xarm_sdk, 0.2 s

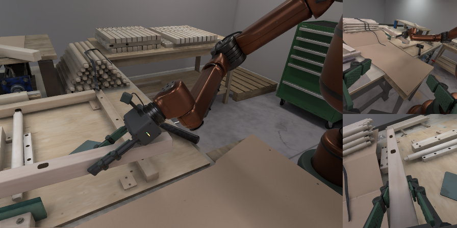R 483 -815 877, 54 -64 -55, -77 -64 -1, 39. L 521 69 1071, -9 -94 -33, -99 11 -3, 138. Camera 855 -529 1285, -83 -20 -51, -26 96 4
right.set_servo_cartesian([483.3, -815.1, 876.6, -179.5, -56.9, -50.8])
right.set_gripper_position(242)
left.set_servo_cartesian([520.5, 68.7, 1070.7, -175.6, -70.6, -100.3])
left.set_gripper_position(850)

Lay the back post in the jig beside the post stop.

right.set_servo_cartesian([520.5, -864.6, 873.0, -179.9, -58.4, -50.9])
right.set_gripper_position(0)
left.set_servo_cartesian([519.9, 69.4, 1070.9, -175.5, -70.7, -100.4])
